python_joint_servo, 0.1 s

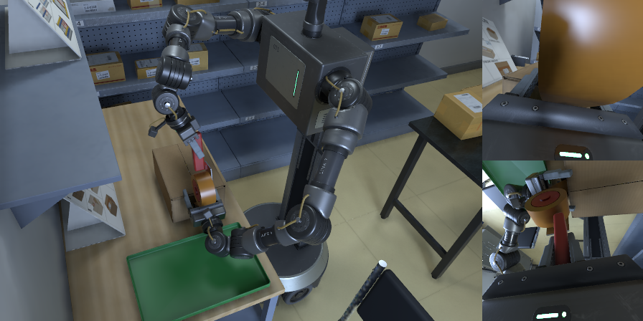R joints 106 -10 -106 66 -67 46 -7, 480 102 310, -37 25 -90, -6 -97 -24, 22. L joints 46 36 -94 72 20 65 -119, 484 106 139, -6 -98 21, -100 7 0, 85. Torso joints 818. Base. Camera 807 937 1123, -36 -63 -68, -89 45 6
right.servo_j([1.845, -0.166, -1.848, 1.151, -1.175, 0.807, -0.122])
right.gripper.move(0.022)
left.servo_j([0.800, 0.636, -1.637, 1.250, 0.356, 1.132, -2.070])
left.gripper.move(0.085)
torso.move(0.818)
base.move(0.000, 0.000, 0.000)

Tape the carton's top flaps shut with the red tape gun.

right.servo_j([1.868, -0.160, -1.849, 1.163, -1.195, 0.817, -0.123])
right.gripper.move(0.000)
left.servo_j([0.809, 0.638, -1.655, 1.248, 0.347, 1.122, -2.079])
